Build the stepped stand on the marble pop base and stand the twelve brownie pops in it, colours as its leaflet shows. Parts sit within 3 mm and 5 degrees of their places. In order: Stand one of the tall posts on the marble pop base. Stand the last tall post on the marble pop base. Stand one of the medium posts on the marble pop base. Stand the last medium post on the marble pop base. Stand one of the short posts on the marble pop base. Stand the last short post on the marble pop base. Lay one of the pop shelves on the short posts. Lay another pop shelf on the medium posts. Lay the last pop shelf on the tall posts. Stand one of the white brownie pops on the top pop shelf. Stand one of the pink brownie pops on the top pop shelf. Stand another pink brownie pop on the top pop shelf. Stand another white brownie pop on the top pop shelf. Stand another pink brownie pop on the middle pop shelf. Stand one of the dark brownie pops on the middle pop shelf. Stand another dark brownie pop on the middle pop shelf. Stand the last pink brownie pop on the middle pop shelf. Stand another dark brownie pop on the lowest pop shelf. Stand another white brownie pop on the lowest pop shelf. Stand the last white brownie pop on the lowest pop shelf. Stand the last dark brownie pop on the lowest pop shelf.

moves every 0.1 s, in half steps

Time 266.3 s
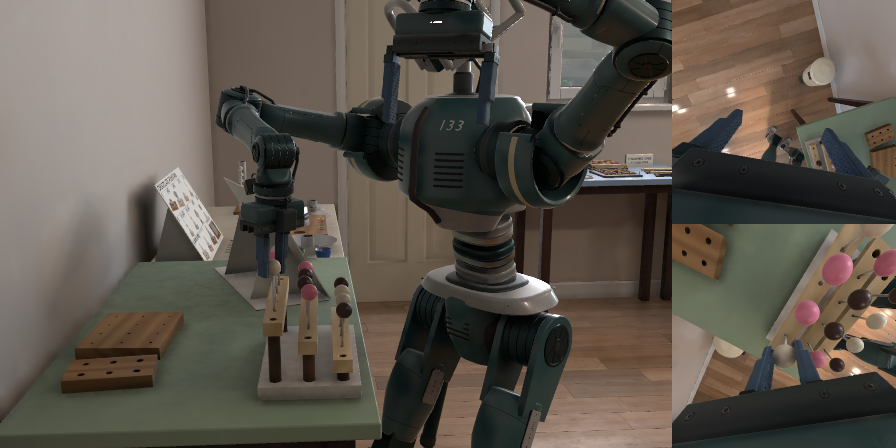C512 R470589569493600504568502573029e448520637 L529517480490598482411500547110e603492504

R503512505497500504500
R502514502
R502514500
R502512500
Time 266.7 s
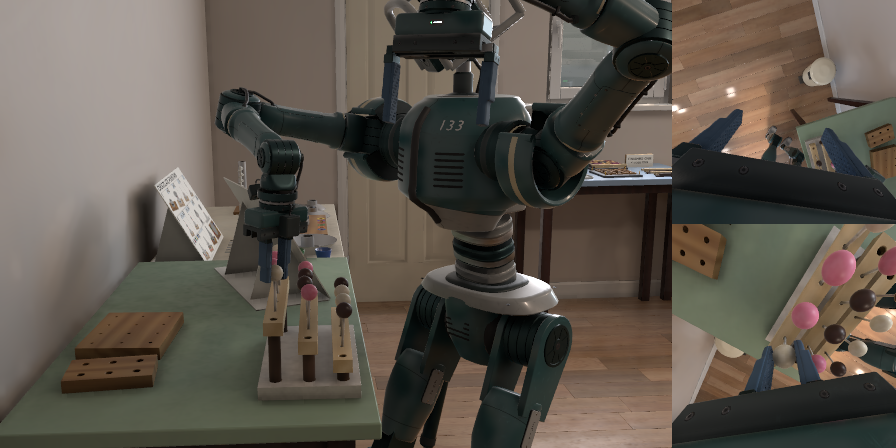C512 R471591570492600503568504573029e448521637 L529517480490598482411500547110e603492504

R500508500
R500506500
R500504500500500500496
R500504500500500500511
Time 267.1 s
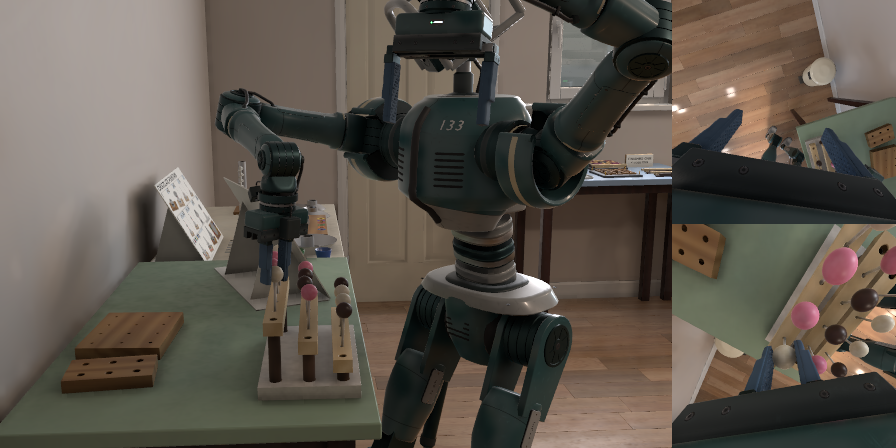C512 R471592570492600503568504573029e448521637 L529517480490598482412500547110e603492504

hold
hold
hold
hold
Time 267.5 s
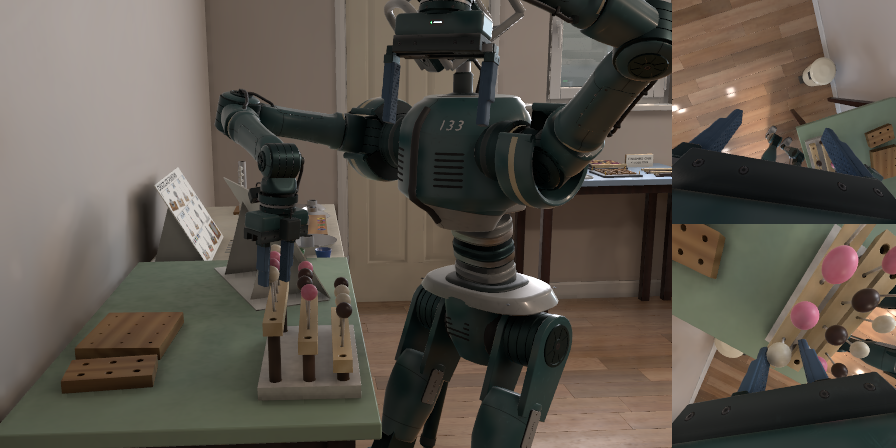C512 R471592570492600503568504573040e448522637 L529517480490598482411500547110e603492504

hold
R500498500
R500490500
R500480500
R500458500
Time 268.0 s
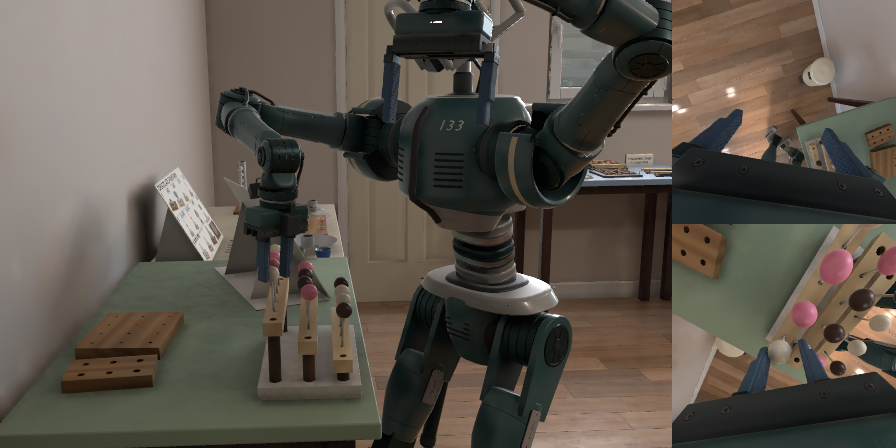C512 R471590570492600503568504573040e448521637 L529517480490598482411500547110e603492504

R499436504
R498416512498500498500
R496418526499500496500
R491458549497500492500e493484562
